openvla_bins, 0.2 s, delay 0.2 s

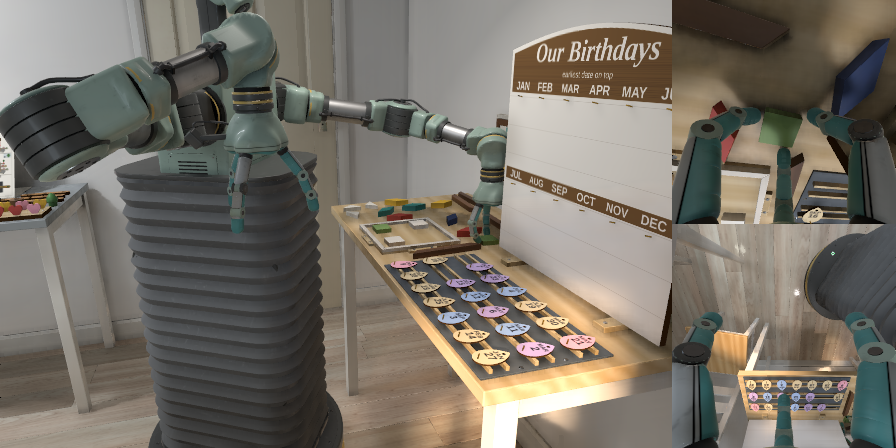R -116 -25 772, 3 95 31, 28 -31 91, 142, tips 0 -82 147, 71 41 147, -71 41 147. L 409 31 1306, 5 96 27, 81 12 -57, 60, tips 0 38 147, 33 -19 147, -33 -19 147. Base. Camera 468, -4 -95 -31

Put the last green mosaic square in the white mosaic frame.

128 128 128 128 128 128 255 128 128 128 128 128 128 128 128 128 128 128 128 128 128 128 84 128 128 128 127 128 128 129 128 128 128 128 128
